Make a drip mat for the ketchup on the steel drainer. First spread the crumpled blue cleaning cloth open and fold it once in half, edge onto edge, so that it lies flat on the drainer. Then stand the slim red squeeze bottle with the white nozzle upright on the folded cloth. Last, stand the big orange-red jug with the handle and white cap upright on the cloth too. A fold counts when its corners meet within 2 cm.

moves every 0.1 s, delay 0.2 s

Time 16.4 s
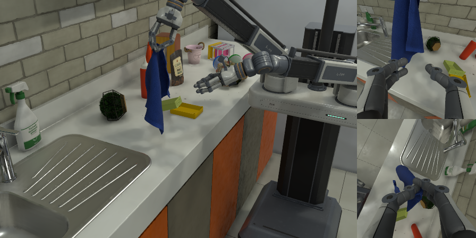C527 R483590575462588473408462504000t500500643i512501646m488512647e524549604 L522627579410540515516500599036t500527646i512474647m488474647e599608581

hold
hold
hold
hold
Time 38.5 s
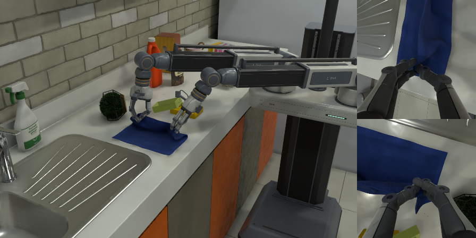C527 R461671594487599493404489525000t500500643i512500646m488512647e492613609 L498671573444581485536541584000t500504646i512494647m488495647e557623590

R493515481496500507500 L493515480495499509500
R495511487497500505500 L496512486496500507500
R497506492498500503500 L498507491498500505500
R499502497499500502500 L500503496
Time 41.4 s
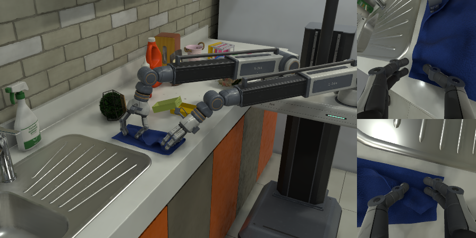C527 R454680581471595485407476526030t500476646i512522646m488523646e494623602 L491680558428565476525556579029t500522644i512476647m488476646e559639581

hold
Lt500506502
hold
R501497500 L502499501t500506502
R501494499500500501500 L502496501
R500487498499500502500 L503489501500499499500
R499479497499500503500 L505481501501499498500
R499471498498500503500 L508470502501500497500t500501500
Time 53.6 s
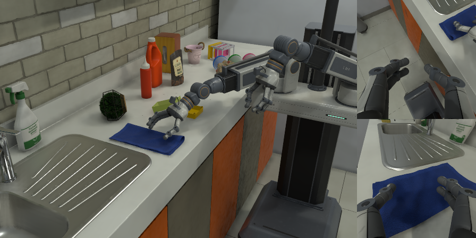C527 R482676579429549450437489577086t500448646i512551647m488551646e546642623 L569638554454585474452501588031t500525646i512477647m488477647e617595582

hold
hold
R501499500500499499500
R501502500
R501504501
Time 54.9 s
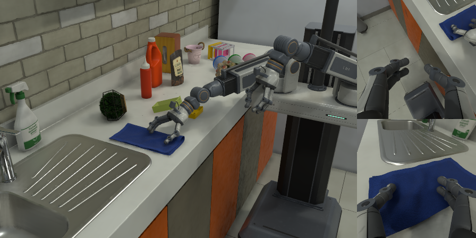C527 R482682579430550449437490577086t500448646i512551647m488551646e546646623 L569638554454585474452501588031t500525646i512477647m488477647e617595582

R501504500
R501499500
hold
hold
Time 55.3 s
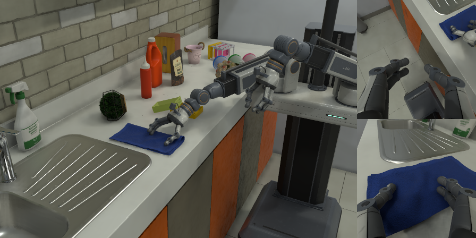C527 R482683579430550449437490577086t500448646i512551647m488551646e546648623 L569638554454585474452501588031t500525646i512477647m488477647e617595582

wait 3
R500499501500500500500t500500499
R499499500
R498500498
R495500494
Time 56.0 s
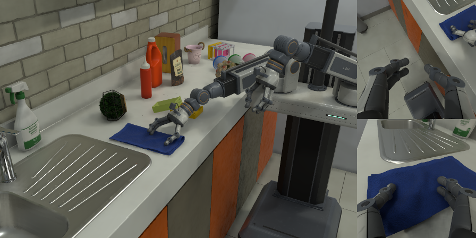C527 R482683579430550449437490577086t500448645i512551647m488551646e546648623 L569638554454585474452501588031t500525646i512477647m488477647e617595582

R491501491
R488500489t500499501
R487500487
R486501486
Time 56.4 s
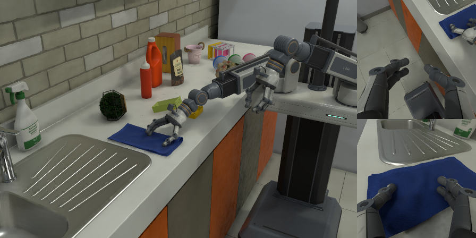C527 R479683577430550449437490577086t500448645i512551647m488551646e544648621 L569638554454585474452501588031t500525646i512477647m488477647e617595582

R485501486
R485501486m500499501
R485501486
R486501485
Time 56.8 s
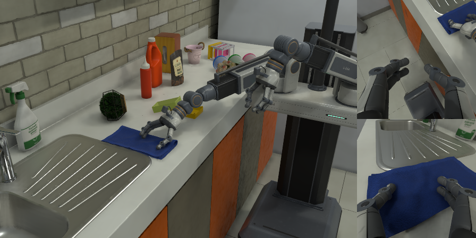C527 R474683572430550449437490577086t500448645i512551647m488551646e538648616 L569638554454585474452501588031t500525646i512477647m488477647e617595582

R486501485
R486501486
R485502486
R485502486
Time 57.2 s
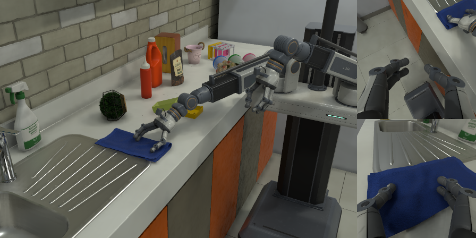C527 R469683567430550449437490577086t500448646i512551647m488551647e532649611 L569638554454585474452501588031t500525646i512477647m488477647e617596582

R486501486
R486502486m500500499
R485503485t500501500
R483504485
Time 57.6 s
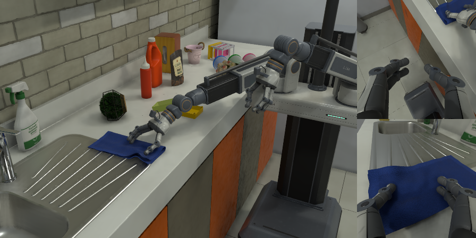C527 R463683561431550448436491577086t500447645i512551647m488551647e526649606 L569638555454585474452501588031t500525646i512477647m488477647e617595582

R484502486
R486501487
R486502486m500500501
R485502485
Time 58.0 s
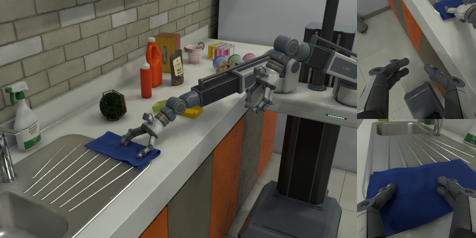C527 R456683555430550449437491577086t500448645i512551647m488552646e520649601 L569638554454585474452501588031t500525646i512477647m488477647e617596582

R485503484m500497501
R485502485t500499501m500497501
R486501485
R486501485
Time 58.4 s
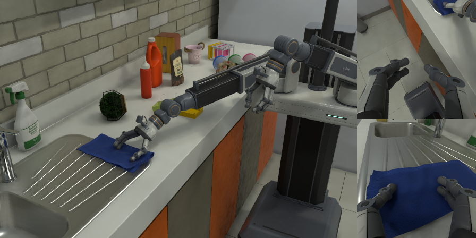C527 R451683550430550449437490577085t500449645i512551647m488552647e514649596 L569638554454585474452501588031t500525646i512477647m488477647e617595582

R486502485t500499500
R486502486
R487502487
R490502490m500498500
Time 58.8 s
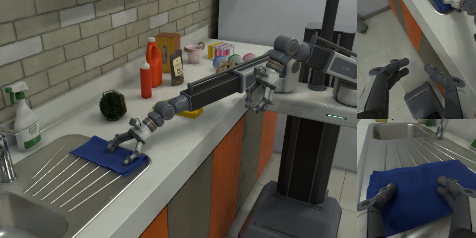C527 R445683545430550449437490577086t500448646i512551647m488552647e509649590 L569638554454585474452501588031t500525646i512477647m488477647e617595582

R493501493m500498500
R496501496
hold
hold
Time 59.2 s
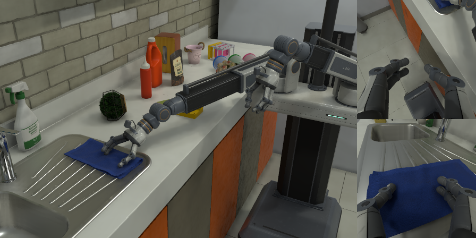C527 R441683541430550449437490577086t500448646i512551647m488550647e504649587 L569638554454585474452501588031t500525646i512477647m488477647e617595582

hold
R502497501t500498499i500502500m500502500
R503491502t500497499
R506480504m500503499
R508469507500501501500t500499500
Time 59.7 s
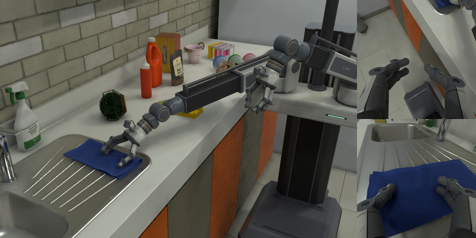C527 R441683541430550449437490577087t500447645i512552647m488551647e504649586 L569638554454585474452501588031t500525646i512477647m488477647e617595582

R510462515500502500500m500501500
R509460524499503500500
R507460538499505499500t500501500
R506461549499507498500
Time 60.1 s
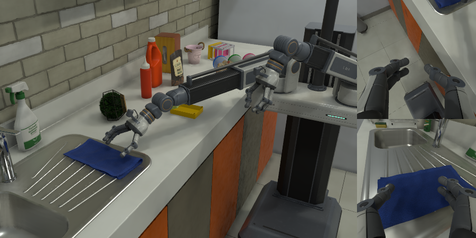C527 R443673544430550450438490578090t500445645i512552647m488553646e507640589 L569638554454585474452501588031t500525646i512477647m488477647e617595582

R505461557499509498500
R504461560498510498500
R504462561498510498500
R504462561498510498500
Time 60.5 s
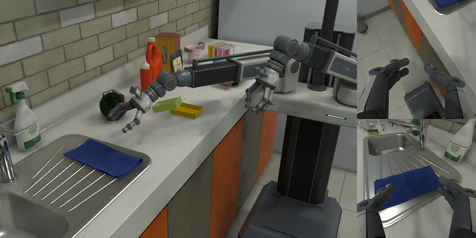C527 R446656565426551457446493584090t500446645i512552647m488553647e512627602 L569638554454585474452501588031t500525646i512477647m488477647e617595582

R504462561498510498500
R504462561498510499500
R504463561499510499500
R504465562499510499500
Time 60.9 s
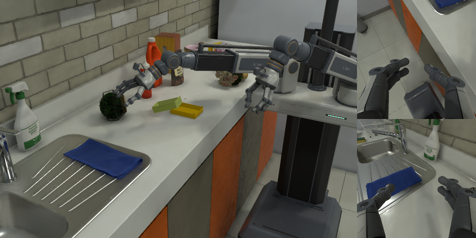C527 R447642589422552465458497591090t500446645i512552647m488553647e517615619 L569638554454585474452501588031t500525646i512477647m488477647e617595582

R505470563499510499500
R507477565499511499500
R509485567499511499500
R510492568500511500500
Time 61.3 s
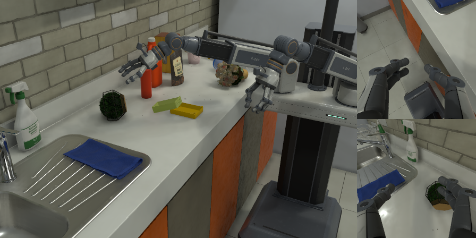C527 R449629614419553475470499596090t500446645i512552647m488553647e521604635 L569638554454585474452501588031t500525646i512477647m488477647e617595582

R510495569500512500500
R510496570501512500500
R511495570500512500500
R511495570500512500500
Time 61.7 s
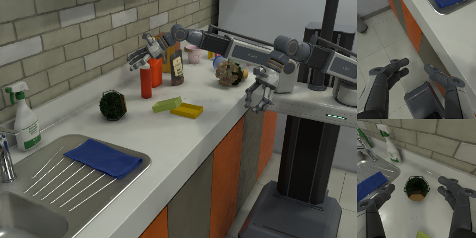C527 R452626642416553488486500599090t500446645i512552647m488553647e527601651 L569638554454585474452501588031t500525646i512477647m488477647e617595582

R511496570500512500500
R510497570501512500500
R510496566501511500500
R509496559500510501500
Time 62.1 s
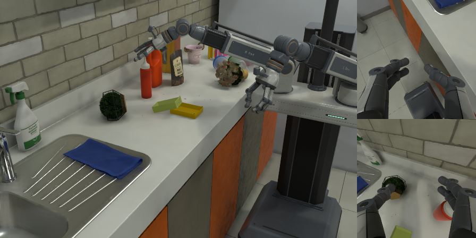C527 R457625671415553501502500600090t500446645i512552647m488553647e532600668 L569638554454585474452501588031t500525646i512477647m488477647e617595582

R507496544500508501500
R505497529500506501500
R503498514
hold
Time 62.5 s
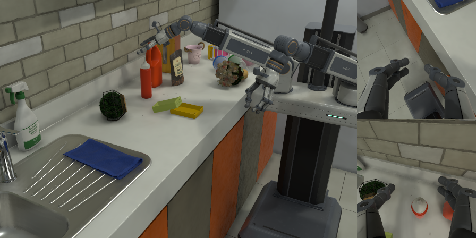C527 R460624692416553512514500599090t500446645i512552647m488553647e535600681 L569638554454585474452501588031t500525646i512477647m488477647e617595582

hold
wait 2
R502504498t500504500i500496500m500496500
R503511497t500505500i500495500m500495500
R505522494i500495500
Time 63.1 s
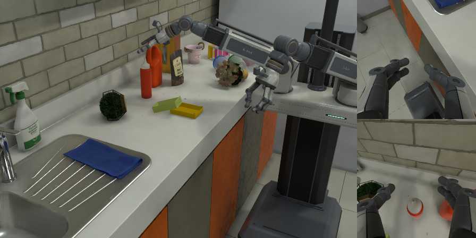C527 R460624694416552513516500599090t500446645i512552647m488553647e535600683 L569638554454585474452501588031t500525646i512477647m488477647e617595582

R505531493500499499500t500503500i500495500m500495500
R505536494
R504537496t500502500
R503536498t500503500
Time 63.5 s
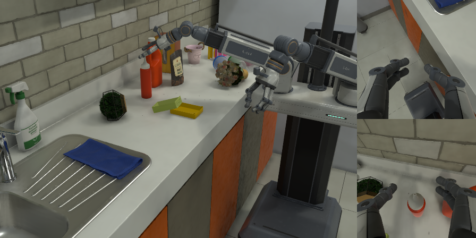C527 R461630693416552513516500599081t500450645i512548647m488549647e537607681 L569638554454585474452501588031t500525646i512477647m488477647e617595582

R502534499t500504501i500496500m500496500
R501531500t500501500i500499500m500499500
R501527500t500504500i500496500m500496500
R501520500t500499500i500502500m500501500
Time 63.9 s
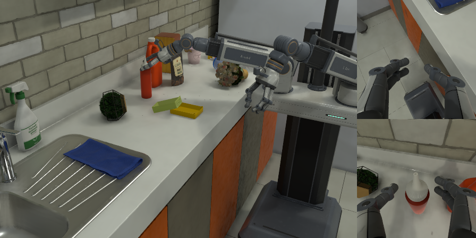C527 R462647691416553512515500599074t500453645i512545647m488545647e538618681 L569638554454585474452501588031t500525646i512477647m488477647e617595582

R501512500t500499500i500502500
R501505500
hold
hold
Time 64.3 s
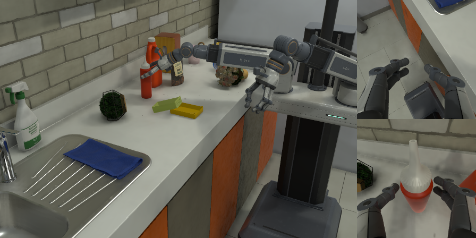C527 R462656691416553512515500599072t500454645i512544647m488544647e538626681 L569638554454585474452501588031t500525646i512477647m488477647e617595582

hold
Rt500505500i500495500m500495500
hold
Rt500505500i500495500m500495500
Rt500505500i500495500m500495500
Rt500505500i500495500m500495500
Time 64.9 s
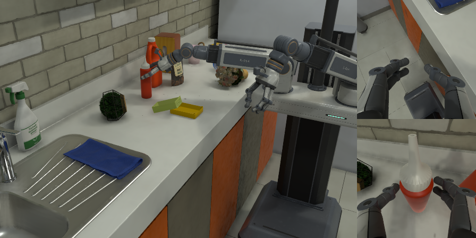C527 R462657691416553512515500599068t500457645i512542647m488542647e538626681 L569638554454585474452501588031t500525646i512477647m488477647e617595582

Rt500505500i500495500m500495500
Rt500505500i500495500m500495500
Rt500505500i500495500m500495500
Rt500505500i500495500m500495500
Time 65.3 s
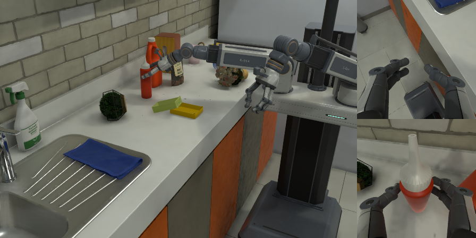C527 R462657691416553512515500599057t500462645i512537647m488536647e538626681 L569638554454585474452501588031t500525646i512477647m488477647e617595582

Rt500501500i500495500m500499500
Rt500499500i500495500
Ri500495500
Rt500504499i500499499m500497499
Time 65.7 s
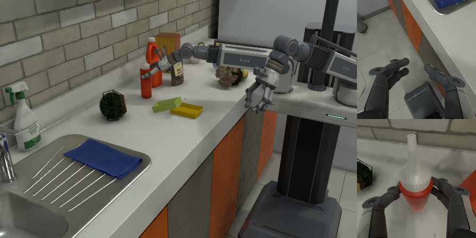C527 R462657691416553512515500599050t500466646i512531647m488534647e538626681 L569638554454585474452501588031t500525646i512477647m488477647e617595582

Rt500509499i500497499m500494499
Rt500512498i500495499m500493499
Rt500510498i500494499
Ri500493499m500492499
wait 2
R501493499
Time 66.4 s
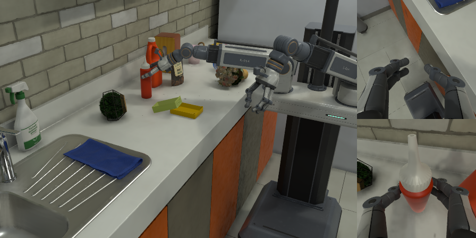C527 R462657691416553512515500599047t500468645i512530647m488533647e538626681 L569638554454585474452501588031t500525646i512477647m488477647e617595582

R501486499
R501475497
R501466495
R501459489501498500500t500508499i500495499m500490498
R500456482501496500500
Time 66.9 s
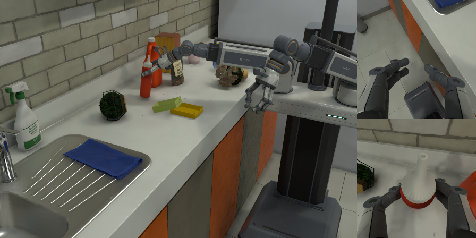C527 R462653691416553512515500599041t500470645i512526646m488532647e538622680 L569638554454585474452501588031t500525646i512477647m488477647e617595582

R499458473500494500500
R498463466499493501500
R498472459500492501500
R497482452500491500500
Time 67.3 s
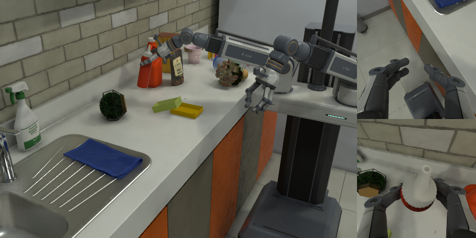C527 R461637684416554509510499599040t500471645i512524646m488531647e537610677 L569638554454585474452501588031t500525646i512477647m488477647e617595582

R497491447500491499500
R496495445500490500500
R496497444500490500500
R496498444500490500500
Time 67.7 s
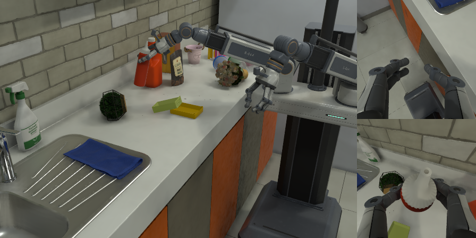C527 R459629666416554499499499600040t500471645i512524646m488531646e535603667 L569638554454585474452501588031t500525646i512477647m488477647e617595582

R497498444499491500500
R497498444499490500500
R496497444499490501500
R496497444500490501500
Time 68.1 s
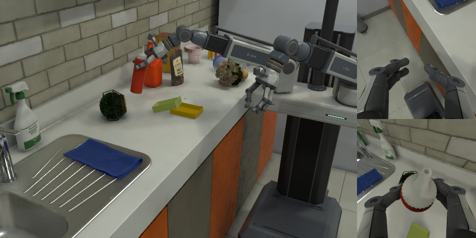C527 R457629643417554489486499599040t500471645i512524646m488531646e532603654 L569638554454585474452501588031t500525646i512477647m488477647e617595582

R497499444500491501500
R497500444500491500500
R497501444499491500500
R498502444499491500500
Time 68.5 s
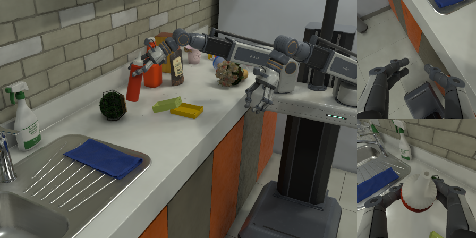C527 R455629620418553478473499596040t500471645i512524646m488531646e528603641 L569638554454585474452501588031t500525646i512477647m488477647e617595582

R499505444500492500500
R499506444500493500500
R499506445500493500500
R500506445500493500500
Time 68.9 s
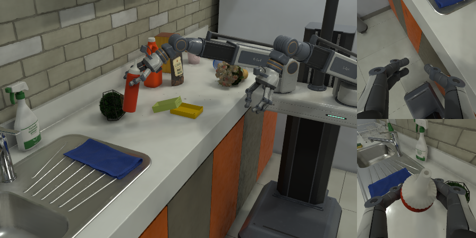C527 R454630600421553469463500593040t500471645i512524646m488531646e524603626 L569638554454585474452501588031t500525646i512477647m488477647e617595582

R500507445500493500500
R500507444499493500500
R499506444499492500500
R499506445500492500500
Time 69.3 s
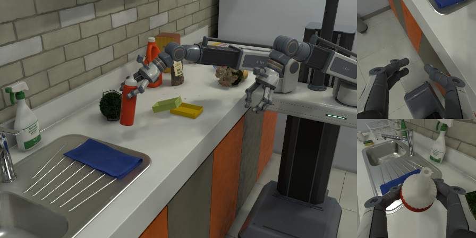C527 R453634574425554461454499589040t500471645i512524646m488531646e520606610 L569638554454585474452501588031t500525646i512477647m488477647e617595582

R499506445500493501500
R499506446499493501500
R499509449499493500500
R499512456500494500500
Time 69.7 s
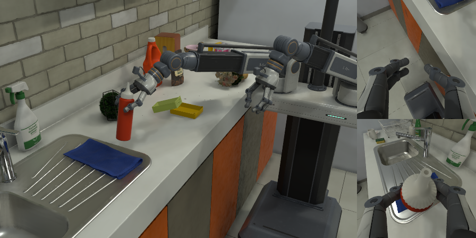C527 R452637554429554455446499584040t500471645i512524646m488531646e515608594 L569638554454585474452501588031t500525646i512477647m488477647e617595582

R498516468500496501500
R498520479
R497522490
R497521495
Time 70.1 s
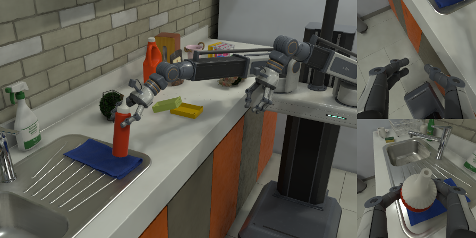C527 R450643533433554448439499579040t500471645i512524646m488531646e511613580 L569638554454585474452501588031t500525646i512477647m488477647e617595582

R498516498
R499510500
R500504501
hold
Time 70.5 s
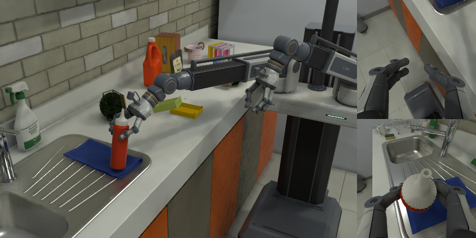C527 R449652530433553448438499579040t500471645i512524646m488531646e509621577 L569638554454585474452501588031t500525646i512477647m488477647e617595582

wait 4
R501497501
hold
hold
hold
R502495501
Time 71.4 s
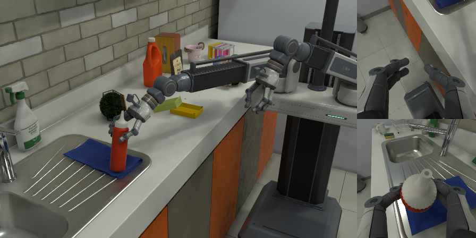C527 R448654530433553448438499579040t500471645i512524646m488531646e509622578 L569638554454585474452501588031t500525646i512477647m488477647e617595582

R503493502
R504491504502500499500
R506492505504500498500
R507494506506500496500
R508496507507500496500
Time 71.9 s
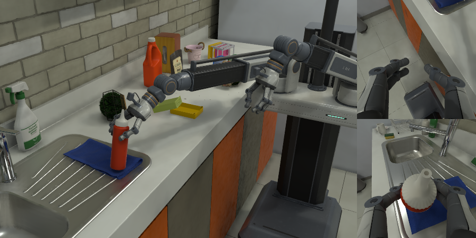C527 R449652531433554448438499579040t500471645i512524646m488531646e509620578 L569638554454585474452501588031t500525646i512477647m488477647e617595582

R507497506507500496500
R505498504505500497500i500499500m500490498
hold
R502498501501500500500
